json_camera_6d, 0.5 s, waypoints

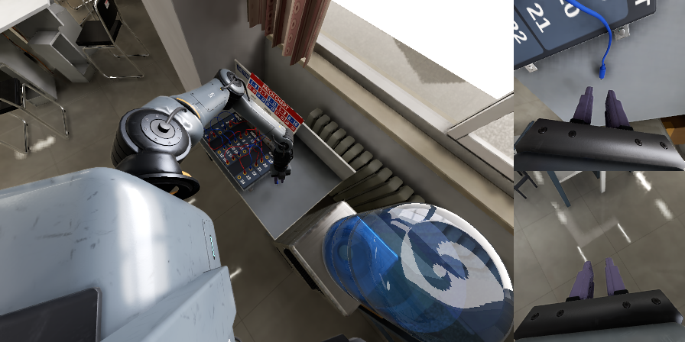R -430 470 809, -51 40 77, -29 -91 28, 24. L 117 50 914, 3 58 81, 99 -12 5, 24. Base. Head 74 69. Camera 1745, 0 -36 -93
{"right": {"position": [-0.430, 0.470, 0.809], "rotation": [-0.812, 0.077, -0.578, -0.288, -0.915, 0.283], "gripper": 0.024}, "left": {"position": [0.117, 0.050, 0.914], "rotation": [-0.131, -0.805, 0.579, 0.991, -0.124, 0.050], "gripper": 0.024}, "base": [0.000, 0.000, 0.000], "head": [1.293, 1.199]}

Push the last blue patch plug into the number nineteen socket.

{"right": {"position": [-0.430, 0.470, 0.809], "rotation": [-0.812, 0.077, -0.578, -0.288, -0.915, 0.283], "gripper": 0.024}, "left": {"position": [0.114, 0.052, 0.968], "rotation": [-0.186, -0.648, 0.738, 0.978, -0.198, 0.072], "gripper": 0.024}, "base": [0.000, 0.000, 0.000], "head": [1.293, 1.199]}
